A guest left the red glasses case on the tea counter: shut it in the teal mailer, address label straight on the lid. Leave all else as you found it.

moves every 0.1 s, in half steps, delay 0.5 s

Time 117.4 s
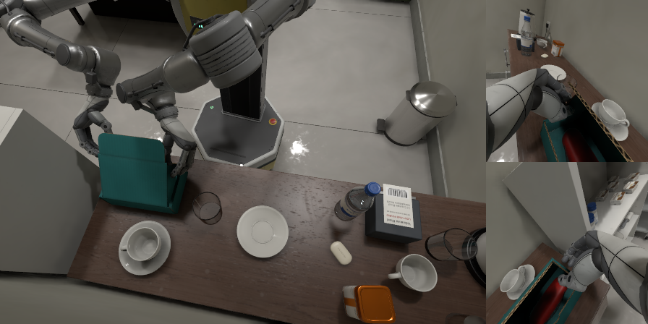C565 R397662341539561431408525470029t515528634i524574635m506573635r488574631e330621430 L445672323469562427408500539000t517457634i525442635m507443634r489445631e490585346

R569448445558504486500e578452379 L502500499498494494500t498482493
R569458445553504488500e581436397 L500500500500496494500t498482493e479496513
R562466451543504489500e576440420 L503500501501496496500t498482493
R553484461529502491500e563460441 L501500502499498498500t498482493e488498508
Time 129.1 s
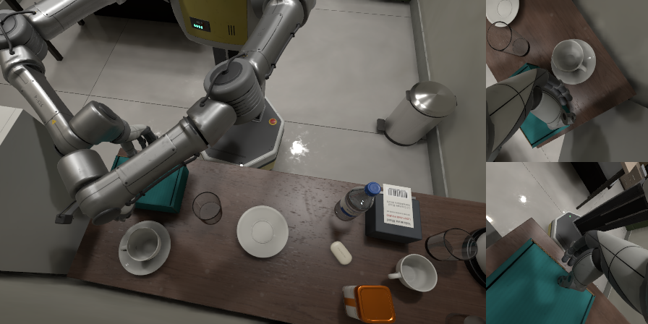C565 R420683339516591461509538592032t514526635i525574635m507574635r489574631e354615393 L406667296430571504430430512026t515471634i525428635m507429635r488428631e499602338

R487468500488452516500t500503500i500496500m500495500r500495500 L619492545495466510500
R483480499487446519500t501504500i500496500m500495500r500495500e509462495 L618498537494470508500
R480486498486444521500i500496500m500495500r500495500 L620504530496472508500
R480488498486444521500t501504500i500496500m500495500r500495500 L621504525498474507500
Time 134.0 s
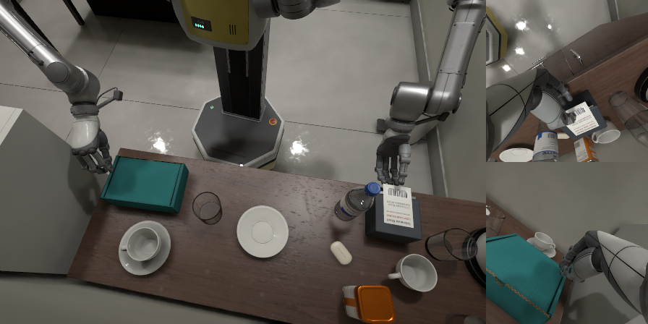C565 R399670326510591460503460409000t518546634i525557635m506554635r489555631e339586419 L605681316495526404499403474026t515470634i525428635m507429635r488428631e625589420

Lt500497500i500504500m500504500r500505500
Lt500497500i500504500m500504500r500505500
Lt500497500i500504500m500504500r500505500
Lt500497500i500505500m500504500r500505500
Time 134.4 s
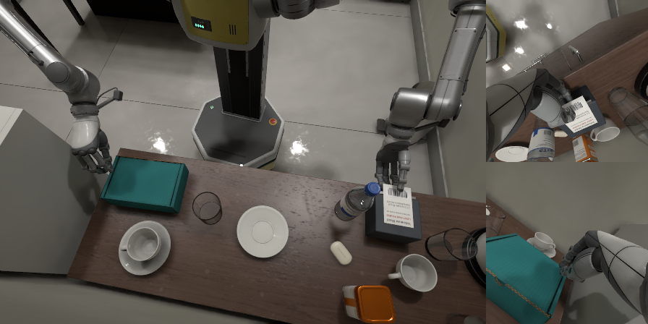C565 R399670326510591460503460409000t518546634i525557635m506554635r489555631e339586419 L604681313495526404499403474016t516466634i525433635m507433635r488435631e625589417

Lt501497500i500505500m500504500
Lt501497500i500505500m500504500
L499494503t501497500i500504500m500504500
L499482503t500497501
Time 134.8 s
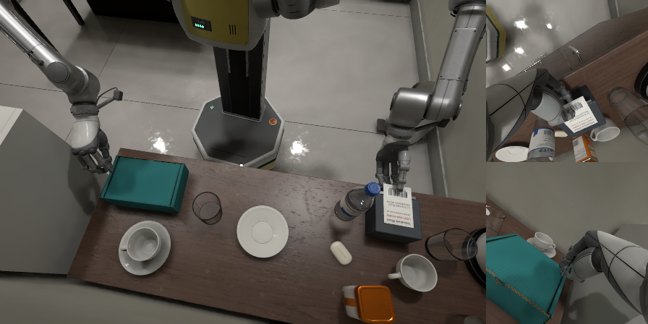C565 R399670326510591460503460409000t518546634i525557635m506554635r489555631e339586419 L604681313495526404499403474008t516462634i525438635m507438635r488441632e625589417

L499468503t500500501m500500501r500501500
L501460504t500496499i499503499m500501500r500504500
L502456506t501492497i499505498m500502499
L501448510t501489496i499506498m500503498e504506539
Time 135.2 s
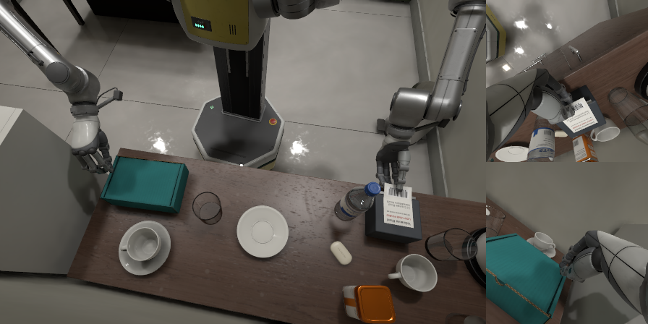C565 R399670326510591460503460409000t518546634i525557635m506554635r489555631e339586419 L604681313495526404499403474000t517459634i525444636m507443635r488444632e625589417

L500440515t501490496e504508547
L502432518t501489496i498507497m499504498e501504550
L503430518t501490496m499505498e500504546
L501440516t501490497i498507498
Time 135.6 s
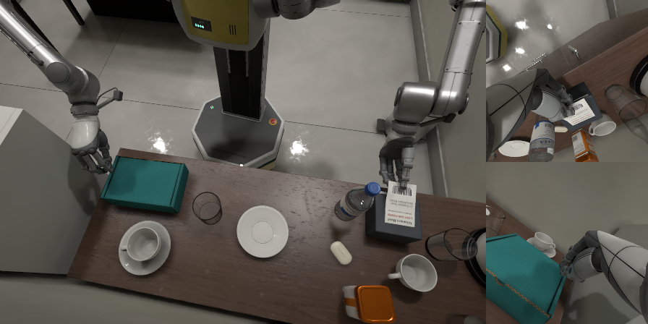C565 R399670326510591460503459409000t518546634i525557635m506554635r489555631e339586419 L604674313495526404499403474000t517458635i525445636m507443636r488447632e625589422

L500452513t501489497
L500474508t501489497m500503499
L501490502t501489496
Lt501488496
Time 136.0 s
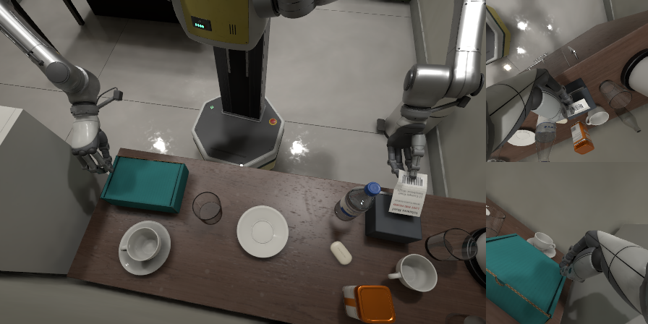C565 R399670326510591460503460409000t518546634i525557635m506554635r489555631e339586419 L605660316495526404499404474000t517457634i525446635m506444635r488448632e625590434

Lt500488496
L497492505500502500500t500489496
L498468513500508500500t500489496i499506498
L498440521498512501500t500489496
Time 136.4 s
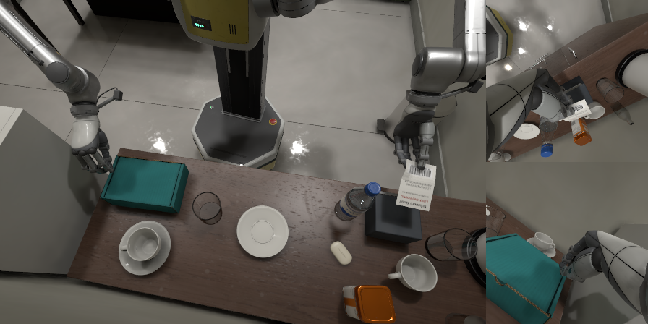C565 R399670326510591460503460409000t518546634i525557635m506554635r489555631e339586419 L605654318495526404499403474000t517458635i524446636m506444635r488448632e625590437

L497412530498518501500t500488496e496518547
L492396534499524498500t500488496e495520545
L468398533499530498500t500489496e497518530
L442412529498532501500t500489496e500514513
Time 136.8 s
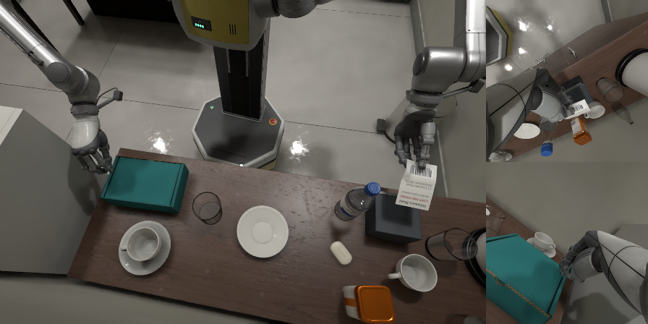C565 R399670326510591460503460409000t518546634i525557635m506554635r489555631e339586419 L605651319492526404498404474000t517458634i524446636m506444635r488448632e625591440

L414444520498530501500t500489496e502506493
L393474512500530500500t500488496i499505498e505496475
L383494507500528500500t500488496e507494462
L382502503498528501500t500488496e507492454
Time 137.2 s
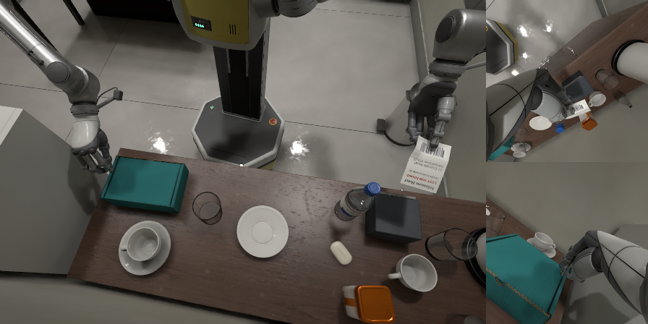C565 R399670326510591460503459409000t518546634i525557635m506554635r489555631e339586419 L602631325476526406493404475000t517458634i525447636m506444635r488448632e624594449

L383508501498528501500t500489496e507492443
L383512501501526502500t500488496
L384516496501526502500t500488496i499503499
L383522494500526500500t500488496
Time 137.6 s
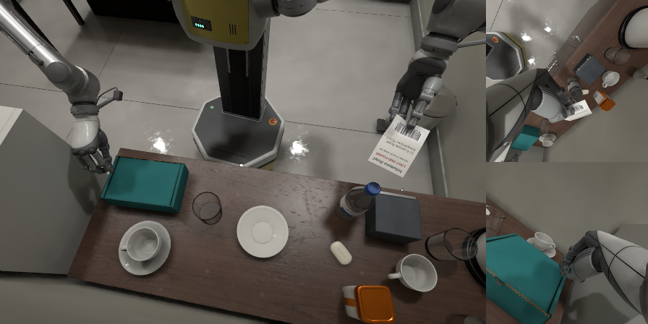C565 R399670326510591460503460409000t518546634i525557635m506554635r489555631e339586419 L580624329457526414488404477000t517458634i525447635m506444635r488448632e625594446

L384526492500526500500t500488496
L386528489500526500500t500488496m500504498
L386528489500526500500t499488496i499504498
L386528489500526500500t499488496
